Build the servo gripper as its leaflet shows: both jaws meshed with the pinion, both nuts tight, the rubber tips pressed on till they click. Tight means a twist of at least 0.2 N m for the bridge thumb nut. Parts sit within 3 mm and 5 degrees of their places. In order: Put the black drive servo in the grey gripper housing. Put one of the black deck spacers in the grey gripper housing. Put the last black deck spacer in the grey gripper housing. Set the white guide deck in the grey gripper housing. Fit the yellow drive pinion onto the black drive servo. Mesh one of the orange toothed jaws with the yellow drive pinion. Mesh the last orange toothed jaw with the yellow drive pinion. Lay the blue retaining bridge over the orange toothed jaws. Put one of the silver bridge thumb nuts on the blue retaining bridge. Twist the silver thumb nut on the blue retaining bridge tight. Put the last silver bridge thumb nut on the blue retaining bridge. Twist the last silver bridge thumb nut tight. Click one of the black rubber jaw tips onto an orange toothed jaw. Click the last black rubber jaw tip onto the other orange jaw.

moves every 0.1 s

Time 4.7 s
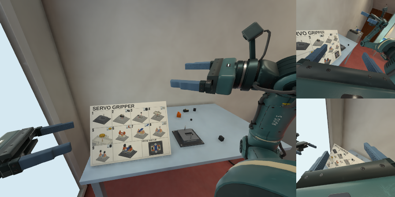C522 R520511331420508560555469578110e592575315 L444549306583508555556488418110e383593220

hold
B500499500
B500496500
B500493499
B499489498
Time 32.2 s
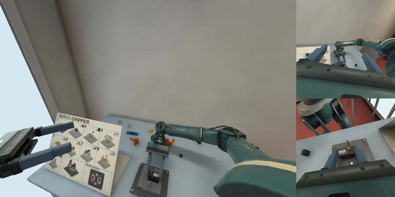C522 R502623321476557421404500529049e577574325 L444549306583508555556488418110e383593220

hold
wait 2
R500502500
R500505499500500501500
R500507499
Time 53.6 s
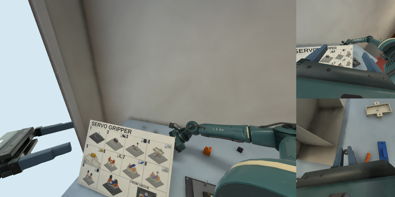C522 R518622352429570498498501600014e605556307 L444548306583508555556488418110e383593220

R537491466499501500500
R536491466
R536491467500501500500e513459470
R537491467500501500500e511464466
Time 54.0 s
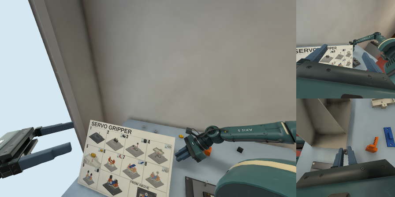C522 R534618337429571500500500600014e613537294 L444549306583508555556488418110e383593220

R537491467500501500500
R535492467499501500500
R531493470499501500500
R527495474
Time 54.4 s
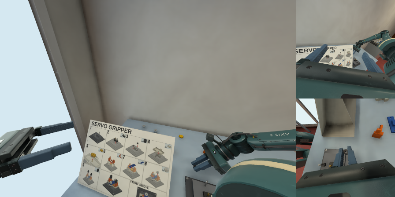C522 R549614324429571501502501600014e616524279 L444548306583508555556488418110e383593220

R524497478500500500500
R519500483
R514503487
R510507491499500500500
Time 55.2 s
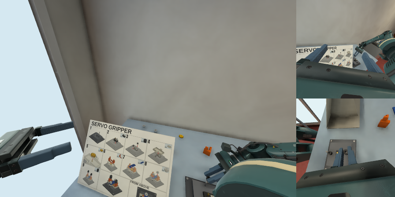C522 R558617316429570501502501600014e617521270 L444548306583508555556488418110e383593220

hold
hold
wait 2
R499502501
R499505501501500500500
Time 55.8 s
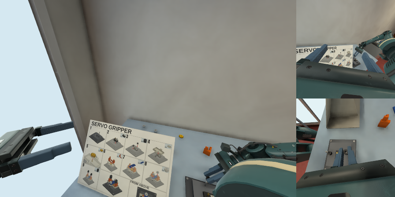C522 R558618316429570501502501600014e617522271 L444548306583508555556488418110e383593220

R499506500
R500505500
R500505501
R500505500
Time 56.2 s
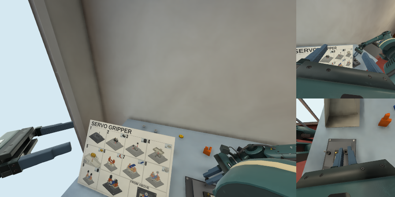C522 R558620316429570502502500600014e617523272 L444548306583508555556488418110e383593220

R500504500
hold
hold
hold
R500505500
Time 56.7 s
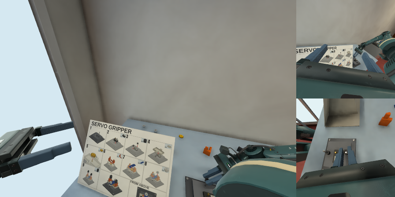C522 R558621316429570502502500600014e617524272 L444548306583508555556488418110e383593220

R500510500
R500512500
R500513500
R500513500
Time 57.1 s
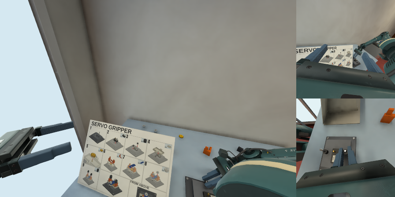C522 R558626316429570502503500600014e618527275 L444548306583508555556488418110e383593220

R500511500
R500506500
R500502500500500499500
hold
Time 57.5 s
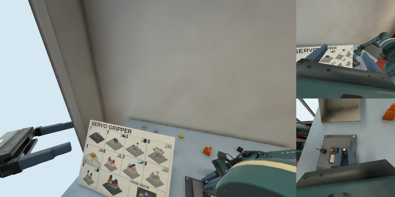C522 R557629316429571502502500600014e618529277 L444548306583508555556488418110e383593220

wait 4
R501500500
hold
hold
hold
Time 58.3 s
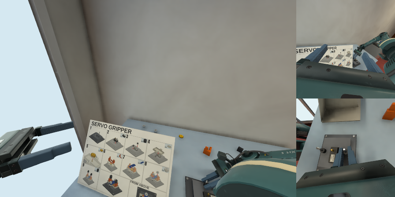C522 R558629316429571502502500600014e618529276 L444548306583508555556488418110e383593220

R500500500500500500510
R500500500500500500508
hold
hold
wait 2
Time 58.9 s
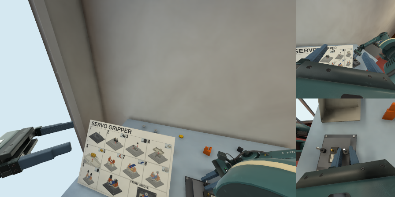C522 R558629316429571502502500600022e618529276 L444548306583508555556488418110e383593220

R509491500
R517481500
R515475504
R506473512500500500503
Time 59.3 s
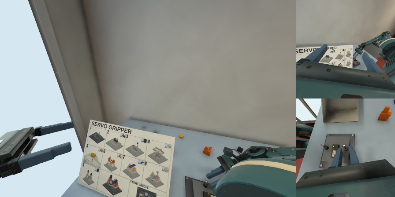C522 R563621317430571502503500600022e618524272 L444548306583508555556488418110e383593220

R491480526500501500500
R478489538
R473495544500501499500
R473498546
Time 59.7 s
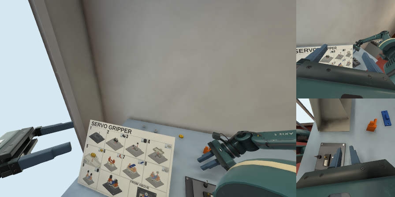C522 R555615332430572502504500600025e617526279 L444548306583508555556488418110e383593220

R473499545500502499500
R473500546500502499504
R474500546500502499500
R473500545500501499506
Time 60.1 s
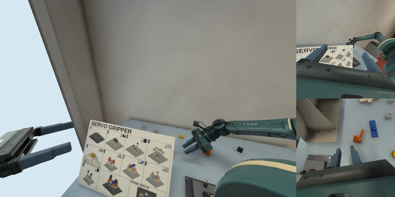C522 R544615352431573503506501600029e614537294 L444548306583508555556488418110e383593220

R471500544501501498500
R469500543501502498500
R466499541500502498500
R464499539500502498504e472532531
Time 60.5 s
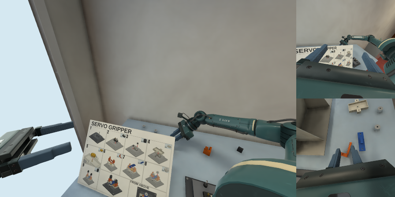C522 R530616370433574504508501600031e605554307 L444548306583508555556488418110e383593220

R462500536501502498500e468525531
R459500532501502498503
R456500527500502498500
R453500523500502498500
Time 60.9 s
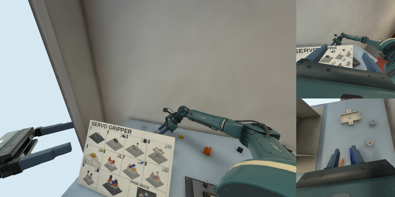C522 R512616385436576506510501599038e590565321 L444549306583508555556488418110e383593220

R453502519501503498500
R453504516501502498504
R456508514500502499500
R462513514500502499500
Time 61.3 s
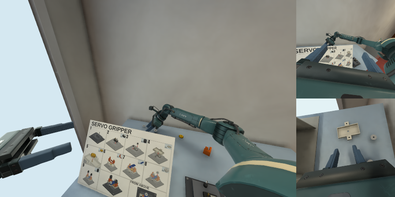C522 R491618392438578507514501599042e572569329 L444549306583508555556488418110e383593220

R470517512
R478518510501501499500
R485517508
R490516505
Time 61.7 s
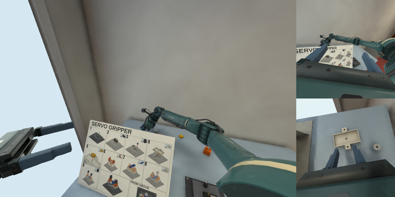C522 R480626397439579509515501599042e558572332 L444549306583508555556488418110e383593220

R495513503
R497509503
R498507502
R499505501
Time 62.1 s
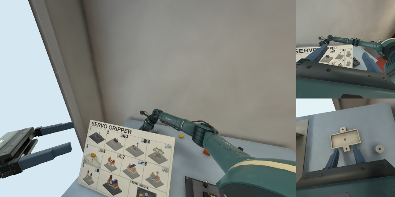C522 R479630398439579509515501599042e554574332 L444549306583508555556488418110e383593220

hold
hold
R500500500
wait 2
R497507501
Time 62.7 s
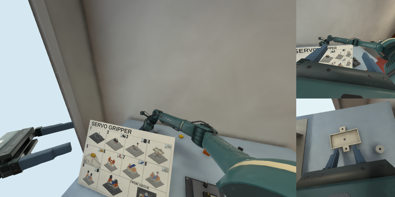C522 R478631398439579509515501599042e554574332 L444549306583508555556488418110e383593220

R494514501
R494516501
R497513501
R499507500
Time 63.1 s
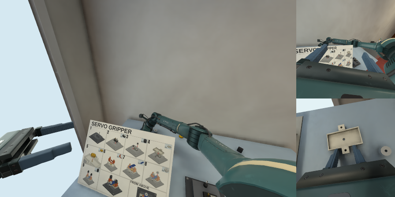C522 R476638398439579509515501599042e549577332 L444549306583508555556488418110e383593220

R500502500
hold
R500500500499500500460
R500500500499500500460
R500499500500500500460
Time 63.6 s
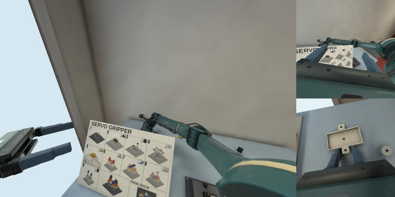C522 R476638398439579508515502599032e548577332 L444549306583508555556488418110e383593220

hold
hold
hold
hold
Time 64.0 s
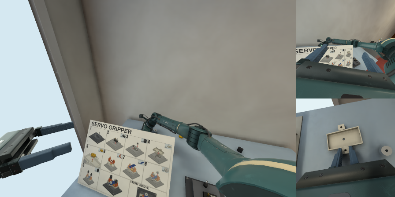C522 R476638398439579508515502599021e549577332 L444549306583508555556488418110e383593220

R500495500
R500488500
R500483501
R500482500
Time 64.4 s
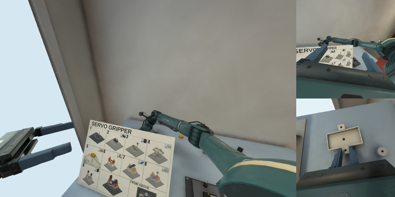C522 R476632398439579508515501599021e550575333 L444549306583508555556488418110e383593220

R500488500
hold
hold
R511496490500496500500
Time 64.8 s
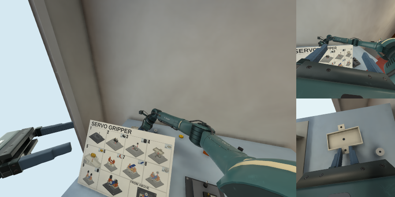C522 R477630398439579508514502599021e552574333 L444549306583508555556488418110e383593220

R523491480500491500500
R532489475500487500500
R535490472500483500500
R536492473499481500500
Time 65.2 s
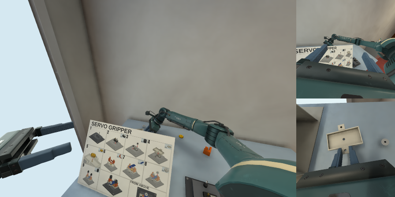C522 R491625387439579495493501600021e567572330 L444549306583508555556488418110e383593220

R535493474499481500500
R534493474499481500500
R533493474500481500500
R534493472500481500500
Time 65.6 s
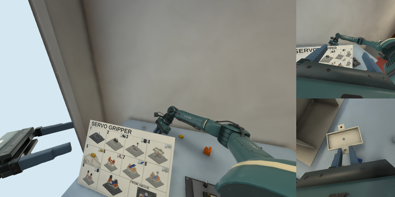C522 R506622376442579479466500594021e578570326 L444549306583508555556488418110e383593220

R534493470499481500500
R534493468499481500500
R534493466499481500500
R535494463499481500500
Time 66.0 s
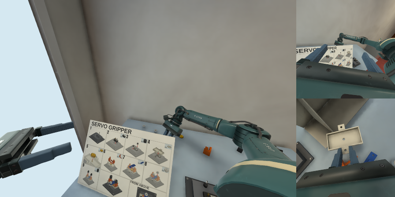C522 R521619362451579463441501581021e588566321 L444549306583508555556488418110e383593220

R535493461499481501500
R535493459499481500500
R534493458500481500500
R534494457500481500500
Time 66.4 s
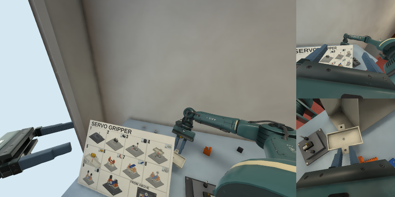C522 R536616344463579451420500560021e600560313 L444549306583508555556488418110e383593220

R535493456499482500500
R534494457499483500500
R532495459499483500500
R528496464499485500500
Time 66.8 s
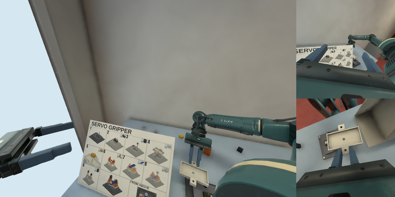C522 R550613326476579443408500538021e609549303 L444549306583508555556488418110e383593220

R524497470499489500500
R520501477499492500500
R516504483499495500500
R511506489
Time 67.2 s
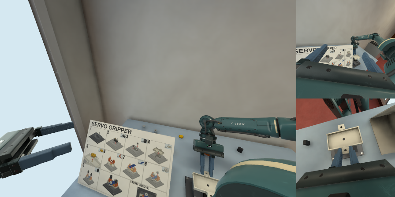C522 R558614316482578440404500529021e612541297 L444549306583508555556488418110e383593220

R506507493500499500500
R503507497
R501506499
hold
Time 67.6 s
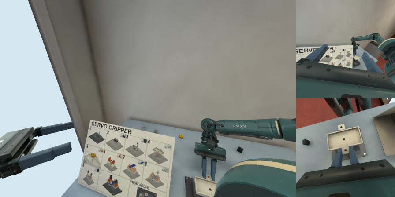C522 R559617315483578440404500528021e612540297 L444549306583508555556488418110e383593220

R500501500
hold
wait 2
R499502500
R499504500
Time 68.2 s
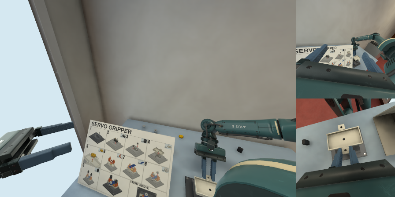C522 R559618315483578440404500528021e612541297 L444549306583508555556488418110e383593220

R500506500
R500506500
R500505499
R500505499
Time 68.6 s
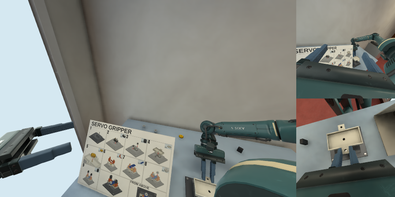C522 R559620315483578440404500528021e612542298 L444549306583508555556488418110e383593220

R500503500
hold
hold
R500505500
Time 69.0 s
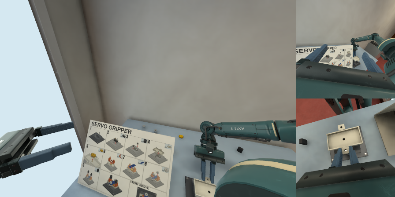C522 R559621315483578440404500528021e612542298 L444549306583508555556488418110e383593220

R500510500
R500512500
R500511500
R500506500
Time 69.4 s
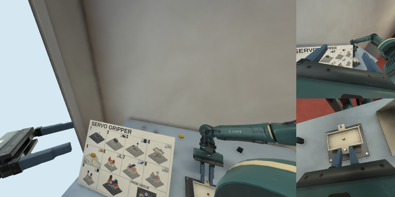C522 R559626315483578440404500528021e611544299 L444549306583508555556488418110e383593220

R500502500
hold
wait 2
R500500500500500499510
R500500500500500499507
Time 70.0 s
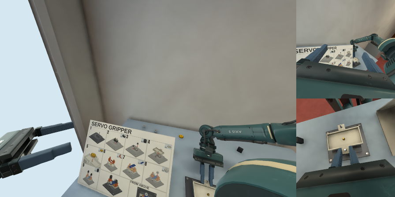C522 R559626315483578440404501528025e611544299 L444549306583508555556488418110e383593220

hold
hold
hold
hold
R502489508
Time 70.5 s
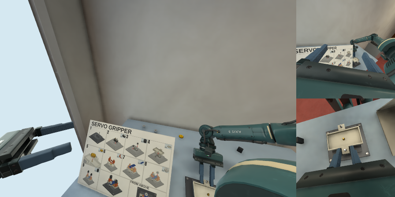C522 R559625315483578440404501528028e611544299 L444549306583508555556488418110e383593220

R504479517500501500500
R504479526500504500500
R502484532499508501504
R499493532499513501500
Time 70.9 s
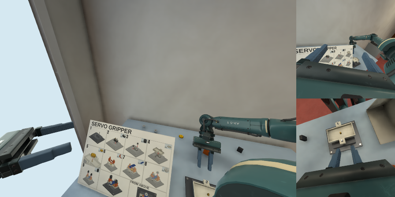C522 R561617327477578441407500537032e611545301 L444549306583508555556488418110e383593220

R498500528499517500500
R498503527499519500500
R498504526499519501504
R497504525499519501500
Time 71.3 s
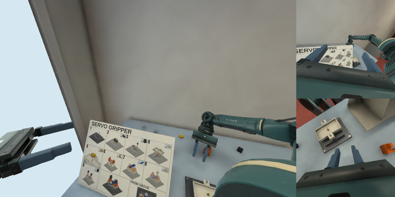C522 R559618339461576449421501562036e609549303 L444549306583508555556488418110e383593220

R498504526499519501503
R498504525500518501500
R498505525500519501500
R499504525499519501500
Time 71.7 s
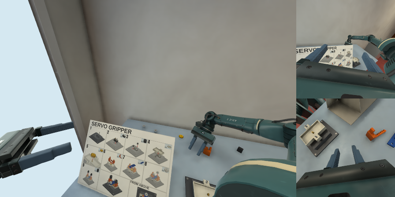C522 R559620351446575461442501582039e608551305 L444549306583508555556488418110e383593220

R499504526499519501504
R498504526500519501500
R499504526500519501503
R499504526500519501500
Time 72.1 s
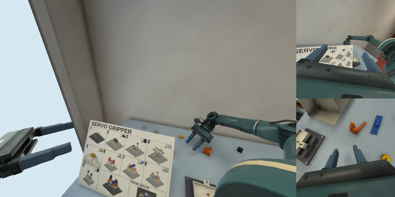C522 R558622362436574478468501595046e607554306 L444549306583508555556488418110e383593220

R499504526500519501500
R499504526500519501500
R500505527500519501504
R500505527501519501500e498501504
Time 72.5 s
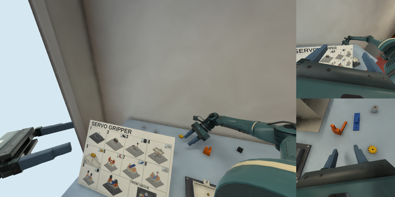C522 R558624374432573497497501600050e606556307 L444549306583508555556488418110e383593220

R500505528501519501500e497501505
R501505528501518501500
R501507526500517501504
R501507524500515501500
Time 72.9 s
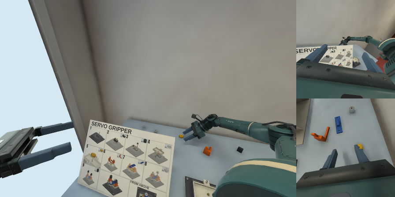C522 R558627386432572515524501597054e604557309 L444548306583508555556488418110e383593220

R500507521501513501500
R500506519501510501500
R501506516501508500500
R501506513500505500500
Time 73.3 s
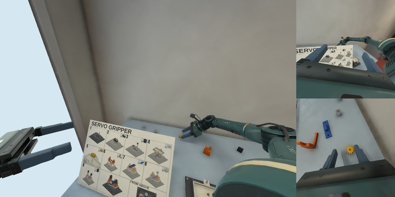C522 R558630394434571526537501593054e602560311 L444548306583508555556488418110e383593220

R500506510500503500500
R500505507500502500500
R500504504
hold
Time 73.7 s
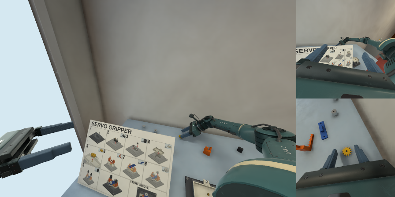C522 R558632396435571527539501592054e599563313 L444548306583508555556488418110e383593220

hold
hold
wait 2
R498505501
R496510501501500500500
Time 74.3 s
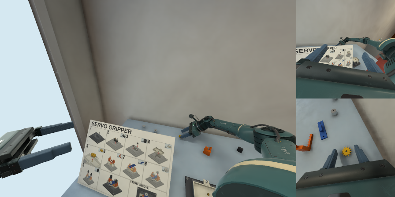C522 R558633397435571527539501592054e598564313 L444548306583508555556488418110e383593220

R495512501
R497510502
R499505501
hold
